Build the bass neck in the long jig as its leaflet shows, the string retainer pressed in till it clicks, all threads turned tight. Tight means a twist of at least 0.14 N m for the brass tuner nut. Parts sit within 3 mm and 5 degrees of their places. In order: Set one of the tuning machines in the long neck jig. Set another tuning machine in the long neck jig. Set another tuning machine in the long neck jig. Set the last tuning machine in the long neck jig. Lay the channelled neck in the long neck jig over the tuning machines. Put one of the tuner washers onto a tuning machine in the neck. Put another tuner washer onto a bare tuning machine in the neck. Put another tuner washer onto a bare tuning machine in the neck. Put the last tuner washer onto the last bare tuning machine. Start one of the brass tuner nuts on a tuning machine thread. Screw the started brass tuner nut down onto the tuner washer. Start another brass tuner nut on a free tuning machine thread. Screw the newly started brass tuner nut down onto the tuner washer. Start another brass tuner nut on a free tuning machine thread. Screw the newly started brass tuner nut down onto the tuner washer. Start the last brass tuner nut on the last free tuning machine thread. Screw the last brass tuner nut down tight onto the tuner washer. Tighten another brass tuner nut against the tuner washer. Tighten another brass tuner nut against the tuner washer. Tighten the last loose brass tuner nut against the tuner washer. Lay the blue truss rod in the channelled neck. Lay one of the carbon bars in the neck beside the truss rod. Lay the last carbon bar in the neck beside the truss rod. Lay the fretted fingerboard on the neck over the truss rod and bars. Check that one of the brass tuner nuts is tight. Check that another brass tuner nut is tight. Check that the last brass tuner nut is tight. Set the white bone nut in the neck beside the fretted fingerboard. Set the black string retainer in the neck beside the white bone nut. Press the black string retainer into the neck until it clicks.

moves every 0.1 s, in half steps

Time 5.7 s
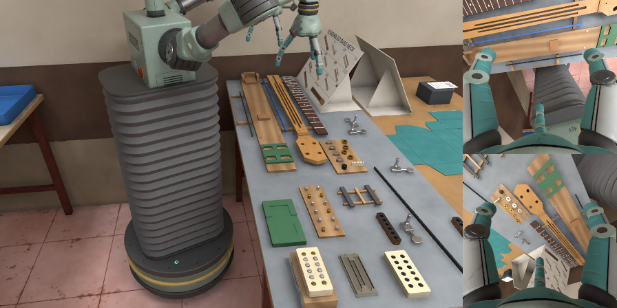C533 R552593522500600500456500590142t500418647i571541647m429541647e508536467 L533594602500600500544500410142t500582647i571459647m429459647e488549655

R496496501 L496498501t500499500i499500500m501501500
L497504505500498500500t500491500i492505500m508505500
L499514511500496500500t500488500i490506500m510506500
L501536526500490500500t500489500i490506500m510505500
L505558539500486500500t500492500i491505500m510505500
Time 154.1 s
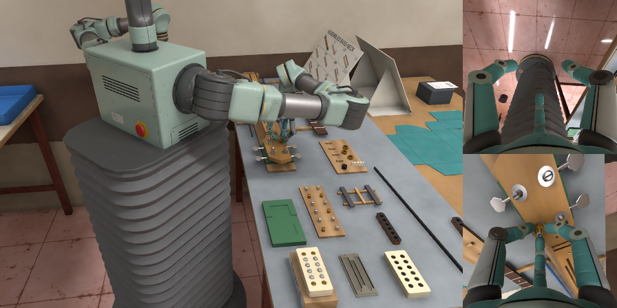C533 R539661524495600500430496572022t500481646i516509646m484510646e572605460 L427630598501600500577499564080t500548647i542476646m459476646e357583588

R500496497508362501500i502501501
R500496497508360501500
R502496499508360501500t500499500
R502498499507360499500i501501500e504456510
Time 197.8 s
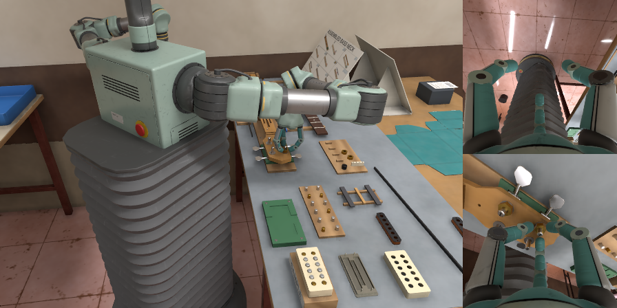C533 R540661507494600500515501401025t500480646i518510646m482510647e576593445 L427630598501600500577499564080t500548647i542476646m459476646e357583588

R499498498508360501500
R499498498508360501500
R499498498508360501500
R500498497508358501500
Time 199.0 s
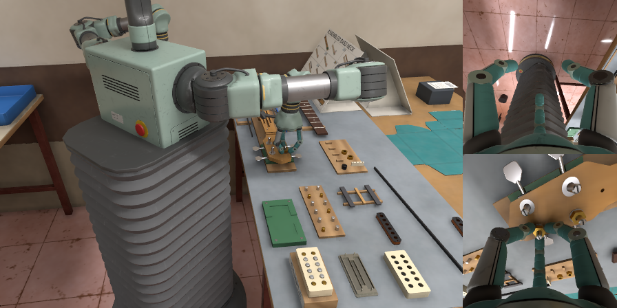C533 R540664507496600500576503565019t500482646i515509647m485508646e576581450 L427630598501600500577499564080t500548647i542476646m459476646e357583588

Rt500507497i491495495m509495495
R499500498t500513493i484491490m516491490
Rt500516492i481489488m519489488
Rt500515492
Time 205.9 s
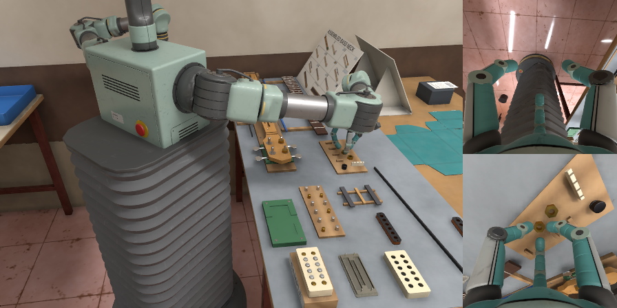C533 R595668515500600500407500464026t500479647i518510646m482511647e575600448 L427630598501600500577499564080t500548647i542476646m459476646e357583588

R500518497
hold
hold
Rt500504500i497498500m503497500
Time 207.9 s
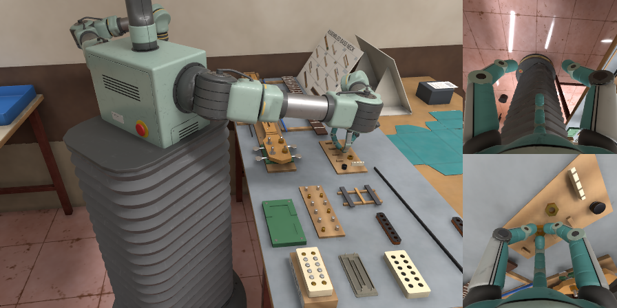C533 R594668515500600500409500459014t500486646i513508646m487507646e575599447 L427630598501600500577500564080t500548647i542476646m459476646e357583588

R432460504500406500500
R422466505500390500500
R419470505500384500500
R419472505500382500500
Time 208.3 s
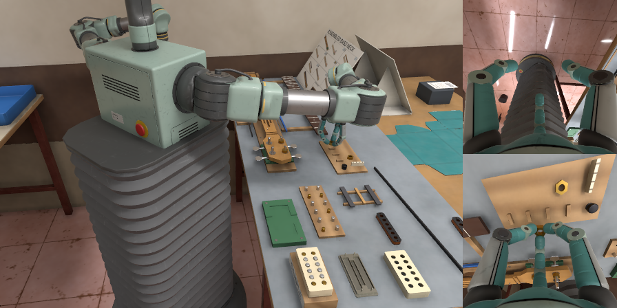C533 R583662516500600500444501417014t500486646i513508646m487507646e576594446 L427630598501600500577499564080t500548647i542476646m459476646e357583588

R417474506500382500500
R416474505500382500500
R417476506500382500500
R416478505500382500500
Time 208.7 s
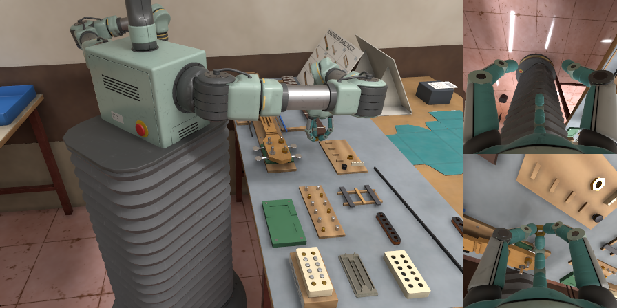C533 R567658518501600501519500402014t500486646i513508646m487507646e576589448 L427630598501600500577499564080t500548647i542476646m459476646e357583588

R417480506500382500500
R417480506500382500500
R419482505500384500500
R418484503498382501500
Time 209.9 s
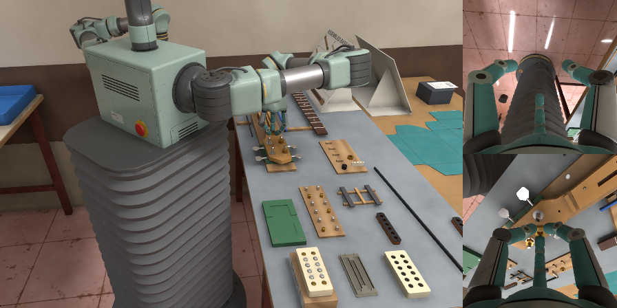C533 R531654521501600501590499544014t500486646i513508646m487507646e572578467 L427630598501600500577499564080t500548647i542476646m459476646e357583588

R495506497
hold
hold
R500498497500500500500
R500498497500498500500
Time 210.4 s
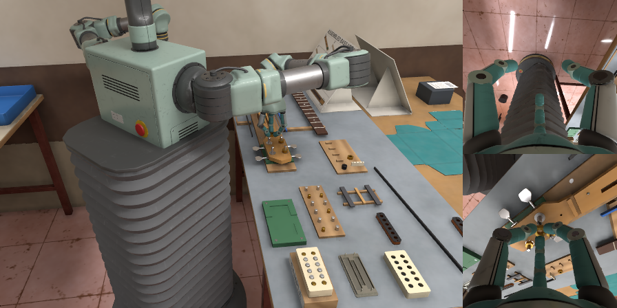C533 R529655521501600501588499548014t500486646i513508646m487507646e572579468 L427630598501600500577499564080t500548647i542476646m459476646e357583588

R500498497500492500500
R499498498500486500500
R499498498500480500500
R499498498500478500500
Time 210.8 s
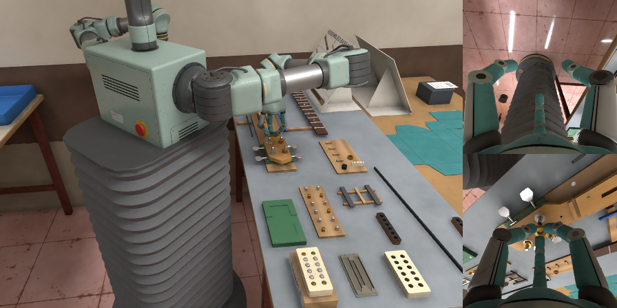C533 R529655521501600500583499555014t500486646i513508646m487507646e572578468 L427630598501600500577499564080t500548647i542476646m459476646e357583588

R499498498500476500500
R499498498500474500500
R499498498500474500500i485491491m515492492
R499498498500474500500
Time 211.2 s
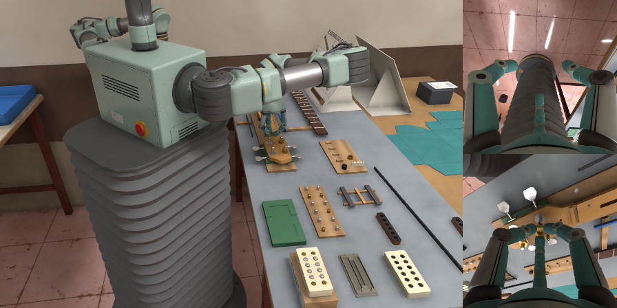C533 R529655522501600500574499567014t500486646i513508646m487507646e571577469 L427630598501600500577499564080t500548647i542476646m459476646e357583588

R499500498501474502500
R499500498501474502500
R500500497500474500500
R500498497500474500500
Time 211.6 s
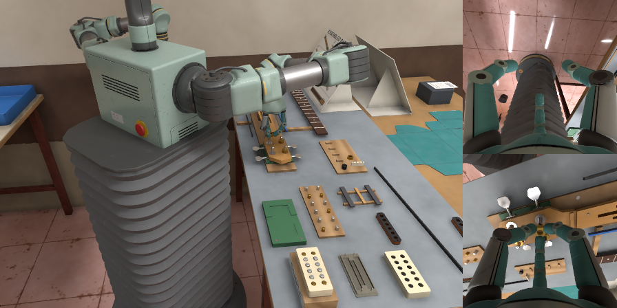C533 R529656522500600500563500578014t500486646i513508646m487507646e571577469 L427630598501600500577499564080t500548647i542476646m459476646e357583588

R499498498500474500500
R497498497500476500500
R497498497500476500500
R497498497500474500500
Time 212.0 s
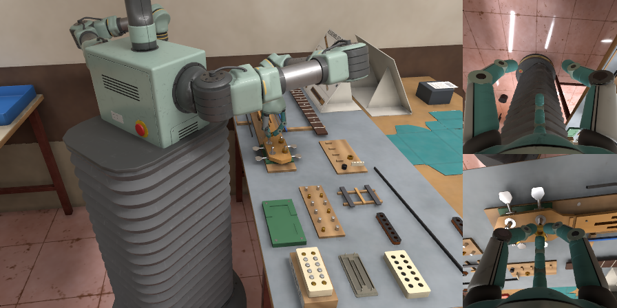C533 R529656522500600500551500586014t500486646i513508646m487507646e571575469 L427630598501600500577499564080t500548647i542476646m459476646e357583588

R499498498500474500500
R499498498500474500500
R499498498500474500500
R499500498500474500500
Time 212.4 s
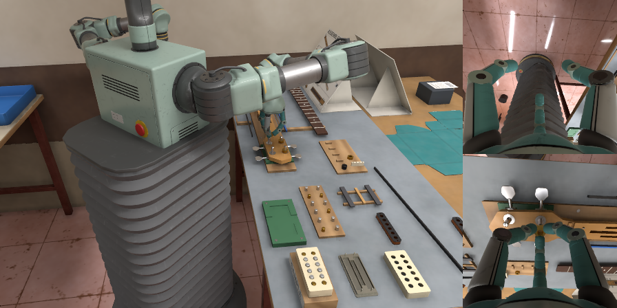C533 R528656522500600500538500592014t500486646i513508646m487507646e570574470 L427630598501600500577499564080t500548647i542476646m459476646e357583588

R499500498500474500500
R499500498500474500500
R499498498500474500500
R499498498501474502500
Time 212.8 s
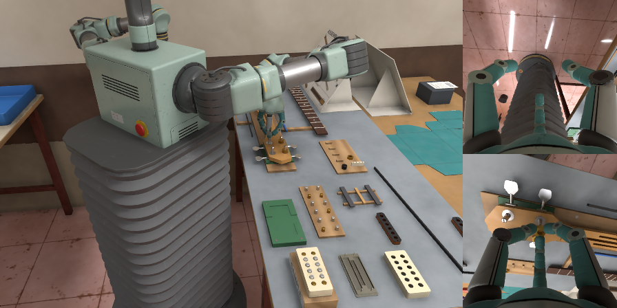C533 R528656522500600500521500598014t500486646i513508646m487507646e570573471 L427630598501600500577499564080t500548647i542476646m459476646e357583588

R499498498503476500500
R499500498503476500500
R499502496500482500500
R499508496500486500500e500512503
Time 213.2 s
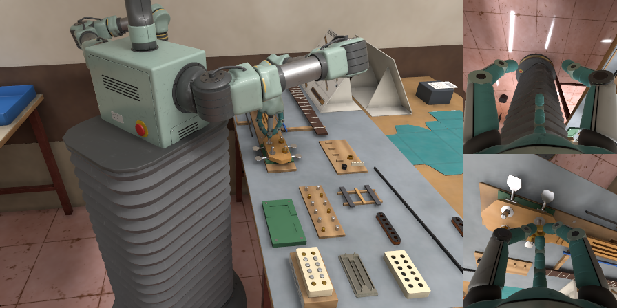C533 R528656522500600501509499600014t500486646i513508646m487507646e570573471 L427630598501600500577499564080t500548647i542476646m459476646e357583588

R500512497
R500516497
R500518497
R500524497
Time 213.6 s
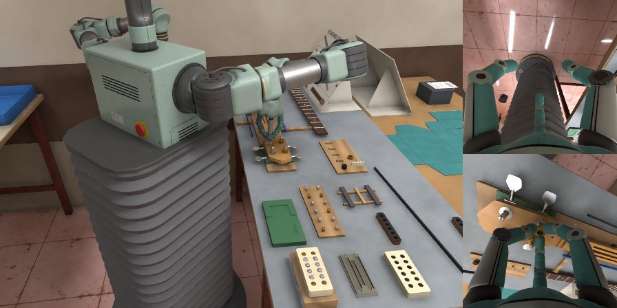C533 R528659522500600501506499600014t500486646i513508646m487507646e570575471 L427630598501600500577499564080t500548647i542476646m459476646e357583588

R500524497
R500520497
R500512497
hold
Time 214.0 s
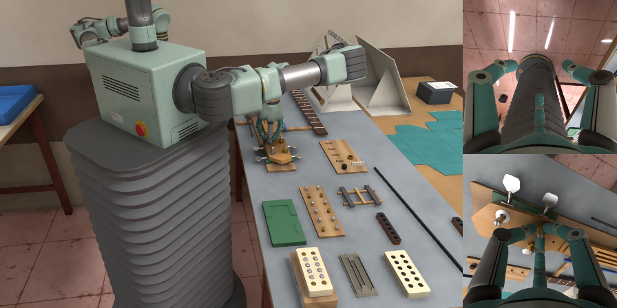C533 R528663522500600501506499600013t500486646i513508646m487507646e570578472 L427630598501600500577499564080t500548647i542476646m459476646e357583588

hold
R499502498499514496500i484490490m516491490
R499502498499532493500
R497502500502570490500
R497502497505604490500t500514493i482490489m517490489
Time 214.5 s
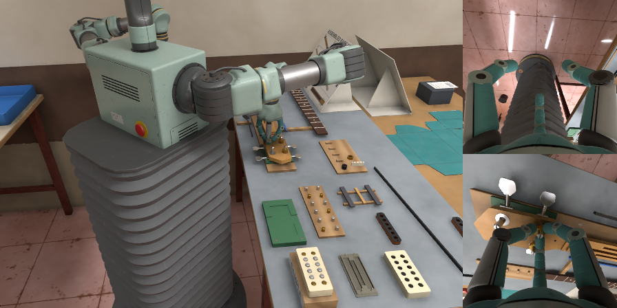C533 R528663522503600500522499597013t500485646i513507646m488507646e570578473 L427630598501600500577499564080t500548647i542476646m459476646e358583588

R497502497508630493500m518490489
R499502498509638498500t500515492i481490488m519490488
R499502498508642501500i481489488m519489488
R500502497508642501500t500515492m520489487
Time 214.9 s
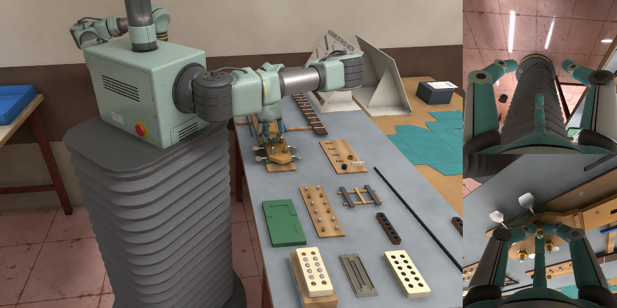C533 R528663522506600501578495563013t500486646i513507645m487507646e570584473 L427630598501600500577499564080t500548647i542476646m459476646e358583588

R500502497508642501500e504554486
R500502497508642501500
R500502497508642501500
R502502499508642501500
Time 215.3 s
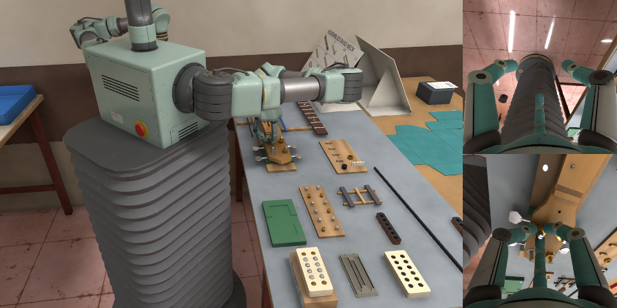C533 R527663522506600500597494475013t500486645i513507646m488508646e570592471 L427630598501600500577499564080t500548647i542476646m459476646e358583588

R502502499508640501500
R500502497508640501500
R500502497510642499500
R500502497510642499500e491560489
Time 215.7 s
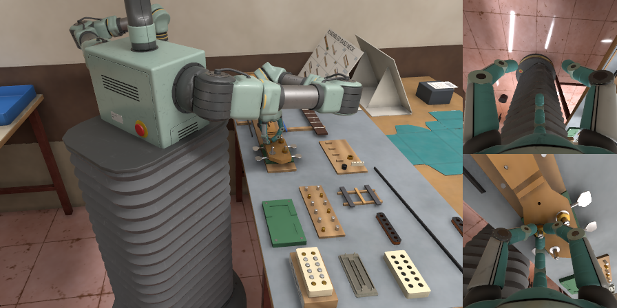C533 R527663522506600500556497417013t500486645i513507646m488508646e570600469 L426630598501600500577499564080t500548647i542476646m459476646e357583588

R500502497508642501500i480489487m519488488
R500502497508642501500e489550494
R500502497508642501500e493528498
R500502497508642501500e497512500
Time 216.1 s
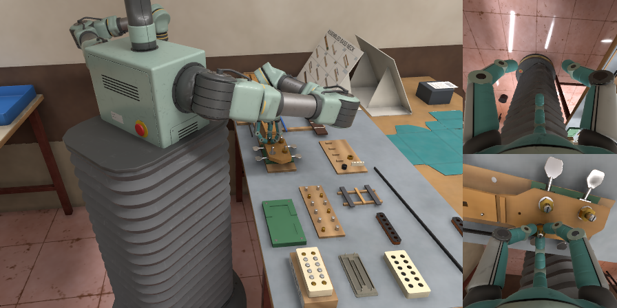C533 R527663523506600501467503406013t500486646i513507646m488507645e568608468 L427630598501600500577499564080t500548647i542476646m459476646e357583588

R500502497508642501500e499508498
R500502497508642501500e498504501
R500502497508642501500e498502501
R500502497508640501500e498502501
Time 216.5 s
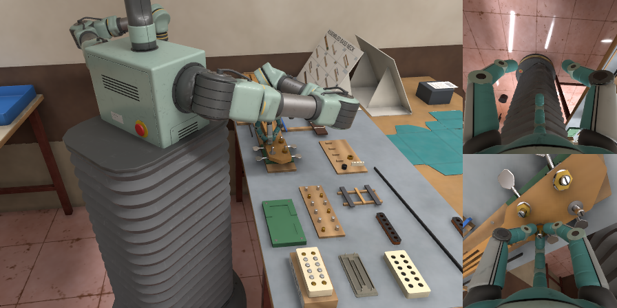C533 R528663523506600501408506461013t500486646i513507645m488507645e568608467 L427630598501600500577499564080t500548647i542476646m459476646e358583588

R500502497508640501500e500502500
R500502497508642501500e497506503
R500502497508642501500e498506501
R500502497508642501500
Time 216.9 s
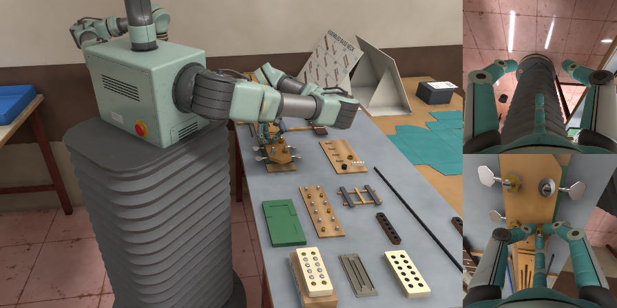C533 R528663523506600501409506541013t500485646i513507645m488507645e568609468 L427630598501600500577499564080t500548647i542476646m459476646e358583588

R500502497510640502500
R499502496507634502500t500512494i484493491m514491491
R499500496507596502500t500504499i495497498m505497498
R500500497503552500500t500499500i501500500m500501500
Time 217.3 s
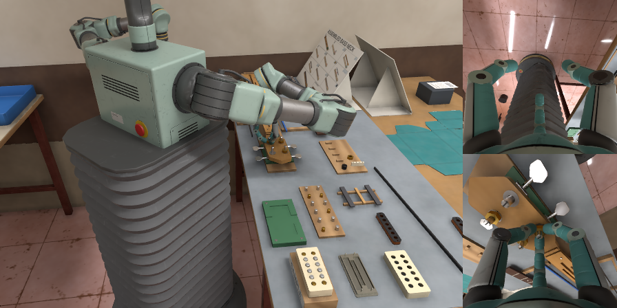C533 R528663523506600501462502592014t500485646i513507645m487507646e566615467 L427630598501600500577499564080t500548647i542476646m459476646e358583588

R500500497t500498500i502501500m499501500
Rt500497500i503501500m498501500
Ri502501500
hold
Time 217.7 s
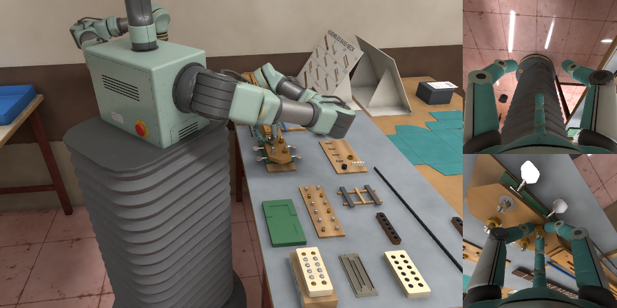C533 R528663523506600501469501595021t500481646i516508646m485508646e566615467 L427630598501600500577499564080t500548647i542476646m459476646e357583588

Rm499501499
Rt500499500i501501501m498502500
Rt500498500i501502501
Rm498501501
R502498496i501501500
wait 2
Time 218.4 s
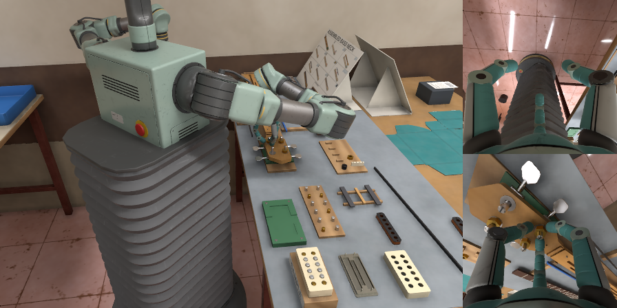C533 R528663522506600501469501595025t500479646i518510646m482510647e566615467 L427630598501600500577499564080t500548647i542476646m459476646e357583588

hold
R500492497500484500500
R500486497498462501500
R500484497496424501500
R500486497494392500500
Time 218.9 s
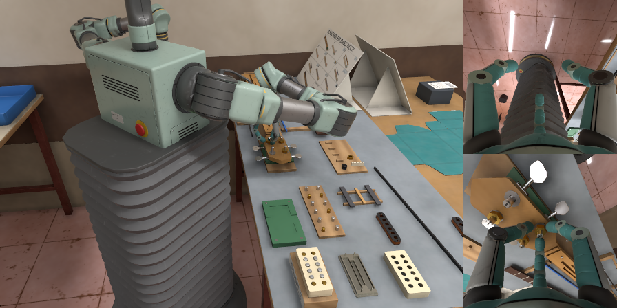C533 R528662522506600501452502587025t500479646i518510646m482510647e567613467 L427630598501600500577499564080t500548647i542476646m459476646e357583588

R499492498493368498500
R499494498493360498500
R499496498492358499500
R500496497492358499500
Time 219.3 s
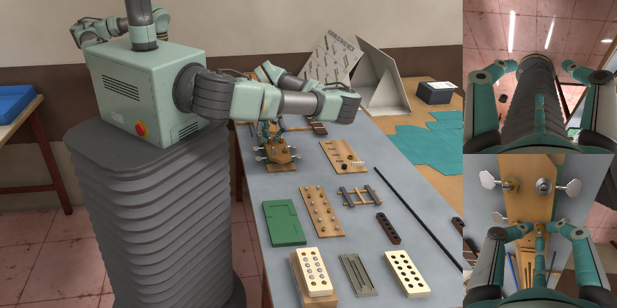C533 R528661522506600501404505527025t500479646i518510646m482510647e569604468 L427630598501600500577499564080t500548647i542476646m459476646e357583588

R500498497492358499500
R502498496492358499500
R500498497492358499500
R500496497493358498500
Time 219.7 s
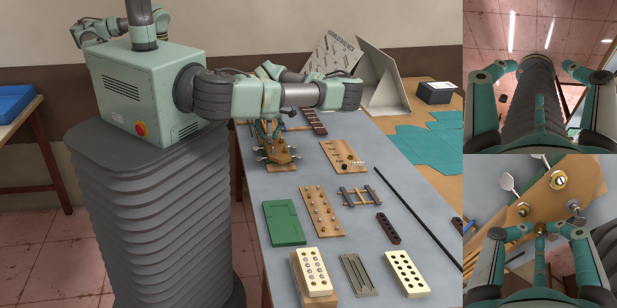C533 R528661522506600501416505446025t500479646i518510646m482510647e570596469 L427630598501600500577499564080t500548647i542476646m459476646e357583588

R500498497493358498500
R500498497493358498500
R500498497492360499500
R500496497492360499500
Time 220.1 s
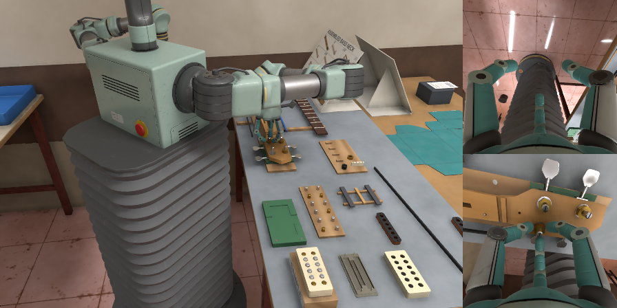C533 R528661522506600501484502401025t500479646i518510646m482510647e570588471 L427630598501600500577499564080t500548647i542476646m459476646e357583588

R500496497492358499500
R500498497492358499500
R500498497492358499500
R500498497492358499500
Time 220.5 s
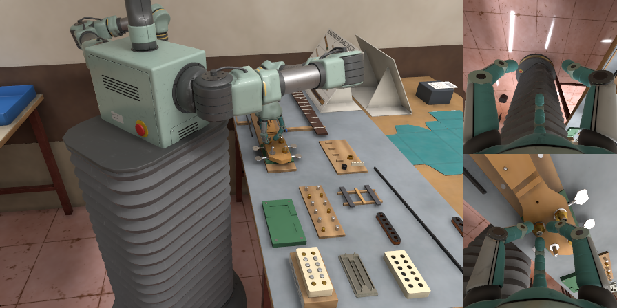C533 R528661522506600500554497416025t500479646i518510646m482510647e570580473 L427630598501600500577499564080t500548647i542476646m459476646e357583588

R500498497493358498500
R500498497493358498500
R500498497492358499500
R500498497492358499500
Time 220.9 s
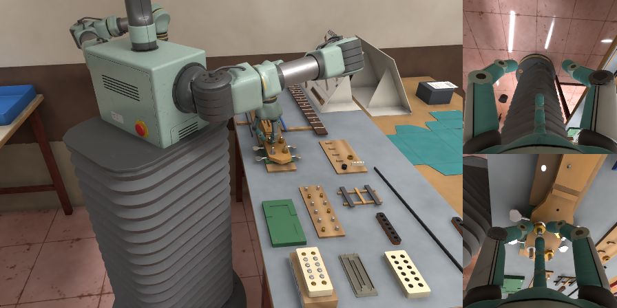C533 R528661522506600501600494495025t500479646i518510646m482510647e568573475 L427630598501600500577499564080t500548647i542476646m459476646e357583588

R500500497492358499500
R500504497492364499500
R500508497494388500500
R500510497494420500500t500504500i497498500m504498500
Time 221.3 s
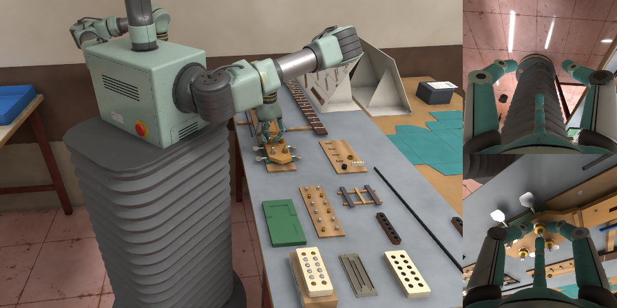C533 R528662522506600501578495562025t500479646i518510646m482510647e566567478 L427630598501600500577499564080t500548647i542476646m459476646e357583588

R500506497497456500500t500505500i496498500
Rt500505500m504498500
Rt500501499m502499499
Rt500506497i492495496m509495495
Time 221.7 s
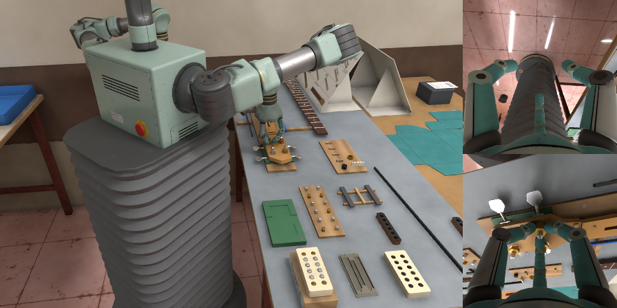C533 R528663522506600500559496581017t500484646i515509646m486508646e565567479 L427630598501600500577499564080t500548647i542476646m459476646e357583588

Rt500513494i484491491m517490490
Rt500516492i480488487m521488487
R500498497
Rm519489488
Ri481489488
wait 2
R500498497503512500500
R500498497503532500500
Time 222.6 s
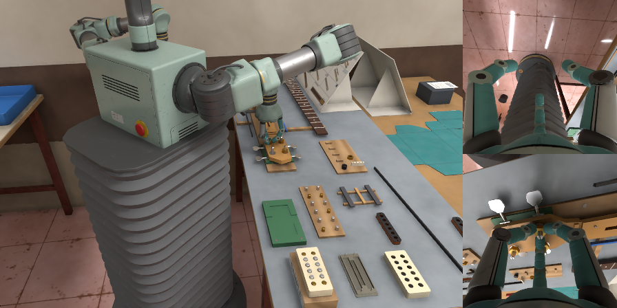C533 R528663522506600500559496581013t500485646i513507645m488507646e566567479 L427630598501600500577499564080t500548647i542476646m459476646e357583588

R500498497506572500500
R499498498506608500500
R499498498508634501500
R500498497508644501500
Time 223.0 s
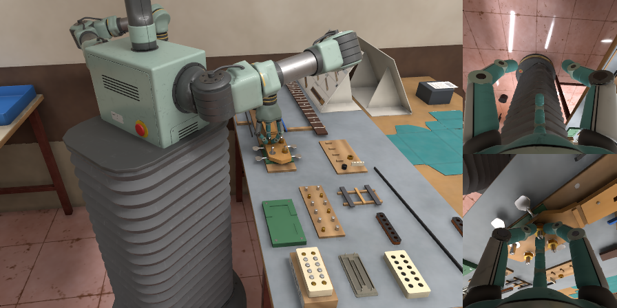C533 R528663522506600500592494538013t500486645i513507646m488507645e567571477 L427630598501600500577499564080t500548647i542476646m459476646e357583588

R500500497510646502500
R500498497510646502500
R500498497508646501500
R500498497508646501500
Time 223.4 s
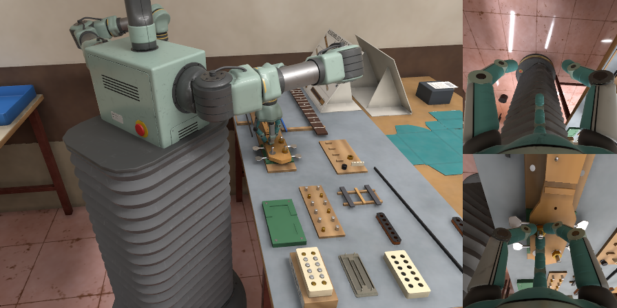C533 R528663522505600501593495465013t500486645i514507646m488508645e569579474 L427630598501600500577499564080t500548647i542476646m459476646e357583588

R502500499508646501500
R500500497508646501500
R500500497508646501500i480490487m517488488
R500498497508646501500e502540490
